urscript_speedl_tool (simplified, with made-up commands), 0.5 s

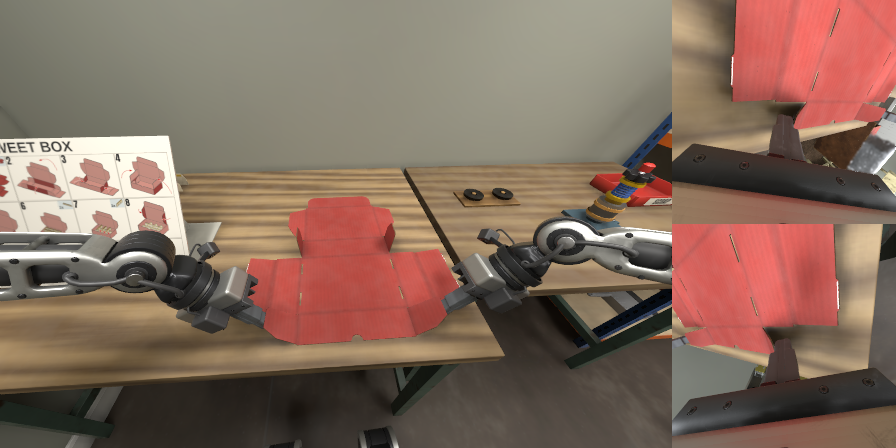R 202 397 208, -53 85 -3, 84 53 6, 0. L -131 397 184, 52 85 3, 85 -53 6, 0. Base. Head -6 42. Camera 429, 0 67 74, 100 0 0

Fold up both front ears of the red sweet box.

right: speedl(in_tool([0.001, -0.092, 0.005, -0.09, 0.00, 0.00]), a=5)
right: rq_move(255)
left: speedl(in_tool([0.001, 0.090, 0.004, 0.08, 0.00, 0.00]), a=5)
left: rq_move(255)
set_base([0.000, 0.000, 0.000])
set_head([0.00, 0.00])
